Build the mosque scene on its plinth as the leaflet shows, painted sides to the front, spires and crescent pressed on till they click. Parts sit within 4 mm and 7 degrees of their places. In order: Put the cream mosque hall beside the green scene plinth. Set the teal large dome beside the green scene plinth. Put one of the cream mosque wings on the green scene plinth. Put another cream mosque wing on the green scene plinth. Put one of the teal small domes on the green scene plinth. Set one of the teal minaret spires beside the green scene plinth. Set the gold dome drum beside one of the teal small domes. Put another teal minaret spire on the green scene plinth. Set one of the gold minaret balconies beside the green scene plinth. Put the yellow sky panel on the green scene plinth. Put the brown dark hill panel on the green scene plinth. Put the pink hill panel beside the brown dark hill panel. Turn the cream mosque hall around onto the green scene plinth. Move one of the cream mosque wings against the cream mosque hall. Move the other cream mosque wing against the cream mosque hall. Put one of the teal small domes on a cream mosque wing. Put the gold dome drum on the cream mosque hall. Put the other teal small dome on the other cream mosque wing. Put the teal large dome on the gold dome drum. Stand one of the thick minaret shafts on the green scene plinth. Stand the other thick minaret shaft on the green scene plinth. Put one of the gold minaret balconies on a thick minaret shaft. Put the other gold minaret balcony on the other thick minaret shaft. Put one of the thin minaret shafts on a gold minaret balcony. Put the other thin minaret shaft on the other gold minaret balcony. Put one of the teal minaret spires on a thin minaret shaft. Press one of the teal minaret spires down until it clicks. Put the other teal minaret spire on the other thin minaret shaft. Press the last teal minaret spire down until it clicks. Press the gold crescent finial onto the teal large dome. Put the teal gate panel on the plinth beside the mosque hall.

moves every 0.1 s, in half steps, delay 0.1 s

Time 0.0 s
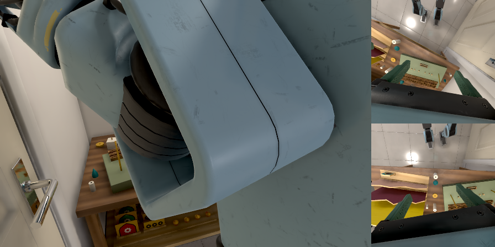C524 R535561421500600500415500448110e605515450 L480545389499600500414500449110e435465330

hold
B501500497
B502498490
B504496479
B507494468
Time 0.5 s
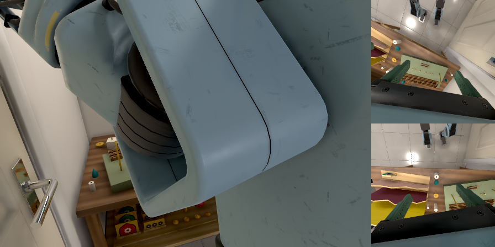C524 R536561422500600500414500450110e607515450 L481545391499600500413500450110e435465332

B509493458
B510491450
B512489442
B514488434
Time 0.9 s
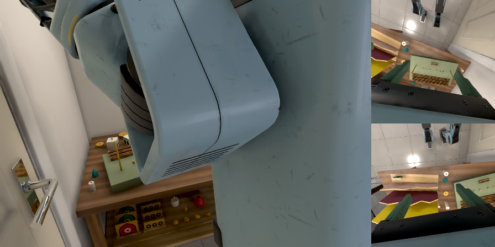C524 R552561429500600500407500464110e627515445 L493545407499600500407500465110e438465358

B514487429
B515486425
B516485422
B516485420
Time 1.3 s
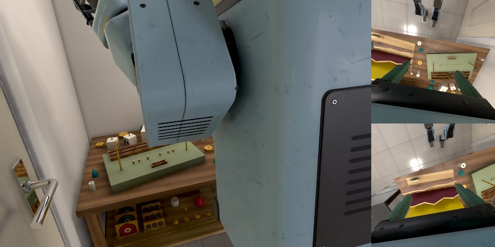C524 R577561435500600500401500486110e653515434 L513545427499600500401499486110e449465391

B516485420
B516486422
B515486425
B514487429
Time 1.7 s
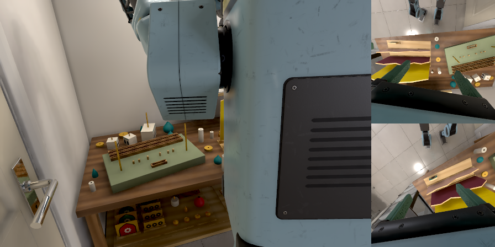C524 R603561435500600500400500509110e677515416 L539545442499600500401499510110e469465422

B513488435
B512490442
B510491450
B508492458
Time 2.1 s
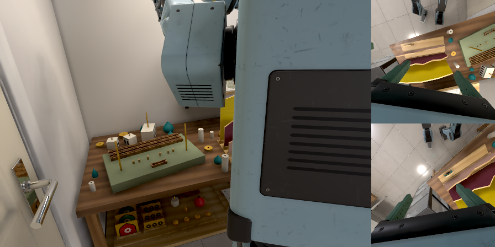C524 R620561432500600500403500525110e689515403 L559545448499600500403499526110e484465438

B507494468
B505497478
B502499489
hold
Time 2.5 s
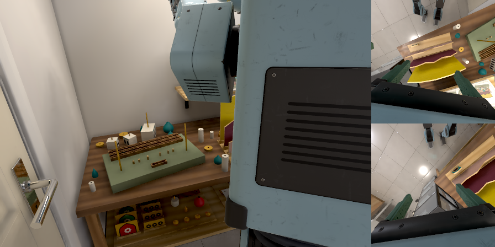C524 R630561429500600500406500534110e696515392 L570545451499600501406499534110e496465449

hold
hold
hold
hold
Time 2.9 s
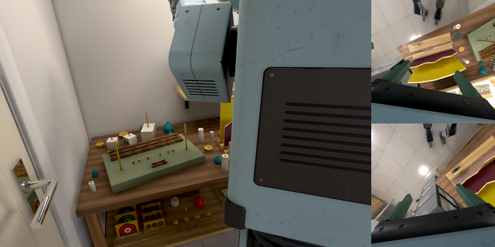C524 R629561428500600500406500534110e696515391 L570545450500600501406499534110e496465449

hold
hold
L472496508497490499500
L444492518494480497500
L421488526492472493500
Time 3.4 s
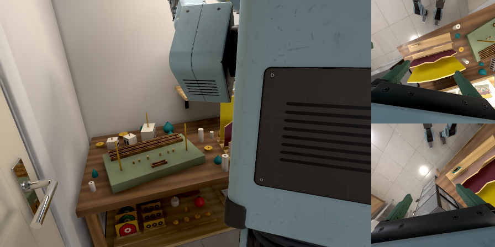C524 R630561428500600500406500534110e696515391 L566544452500600499404500530110e489467448

L409484532492468493500e389550486
L404484532491466496500e383570485
L404486532491466496500
L405486534490464494500e403566465
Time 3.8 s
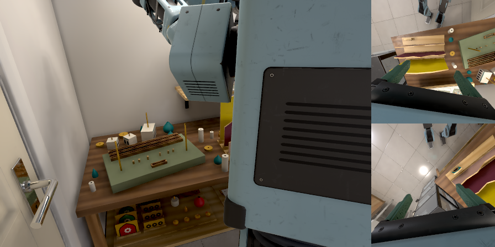C524 R629561428500600500406500534110e696515392 L549541458506600494401506509110e470476446

L403484535490464494500e414566462
L402490533491466496500
L403496535491466496500
L404506537491464496500
